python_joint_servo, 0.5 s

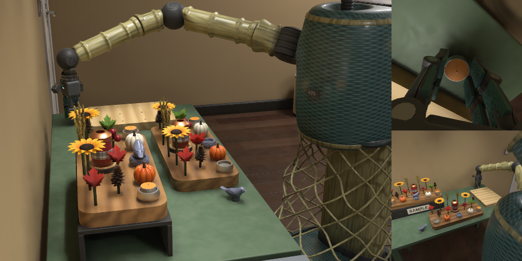R joints 117 64 40 66 -69 -72 -2, 756 -775 39, -1 -1 -100, -8 -100 1, 35. Torso joints 555. Camera 1636 1153 746, -58 -73 -35, -78 62 0
arm.servo_j([2.034, 1.118, 0.695, 1.144, -1.200, -1.263, -0.036])
arm.gripper.move(0.035)
torso.move(0.555)

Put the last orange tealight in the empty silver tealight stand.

arm.servo_j([2.278, 1.222, 0.660, 1.428, -1.327, -1.383, 0.192])
arm.gripper.move(0.032)
torso.move(0.554)
